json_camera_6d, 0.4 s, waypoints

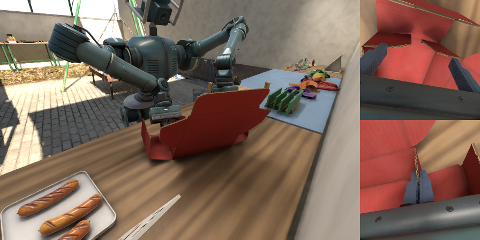R -32 70 575, 23 93 -29, -94 13 -33, 2. L 182 -20 686, 5 96 27, 39 23 -89, 109. Base. Camera 398, 3 -89 -46
{"right": {"position": [-0.032, 0.070, 0.575], "rotation": [0.267, -0.343, -0.901, -0.937, 0.128, -0.326], "gripper": 0.002}, "left": {"position": [0.182, -0.020, 0.686], "rotation": [0.919, -0.146, 0.367, 0.392, 0.231, -0.890], "gripper": 0.109}, "base": [0.000, 0.000, 0.000]}

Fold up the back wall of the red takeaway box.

{"right": {"position": [-0.031, 0.074, 0.580], "rotation": [0.277, -0.336, -0.900, -0.933, 0.130, -0.336], "gripper": 0.036}, "left": {"position": [0.188, -0.001, 0.683], "rotation": [0.932, -0.130, 0.338, 0.362, 0.363, -0.859], "gripper": 0.110}, "base": [0.000, 0.000, 0.000]}
